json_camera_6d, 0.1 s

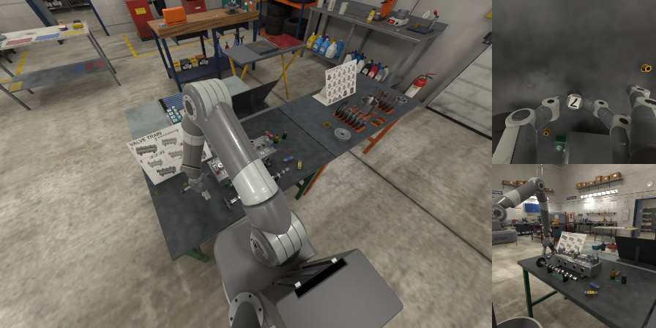R -248 168 972, 0 57 82, -61 -65 45, 27, tips 0 -25 175, 30 101 174, 0 25 178, -30 101 174. Base. Head -26 55. Camera 959, 0 -58 -82
{"arm": {"position": [-0.248, 0.168, 0.972], "rotation": [-0.795, 0.496, -0.351, -0.607, -0.653, 0.453], "gripper": 0.027, "thumb": [0.000, -0.025, 0.175], "index": [0.030, 0.101, 0.174], "middle": [0.000, 0.025, 0.178], "ring": [-0.030, 0.101, 0.174]}, "base": [0.000, 0.000, 0.000], "head": [-0.459, 0.957]}

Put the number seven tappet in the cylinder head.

{"arm": {"position": [-0.248, 0.135, 0.925], "rotation": [-0.795, 0.495, -0.350, -0.606, -0.652, 0.456], "gripper": 0.012, "thumb": [0.000, -0.017, 0.173], "index": [0.030, 0.099, 0.175], "middle": [0.000, 0.012, 0.174], "ring": [-0.030, 0.099, 0.175]}, "base": [0.000, 0.000, 0.000], "head": [-0.457, 0.958]}
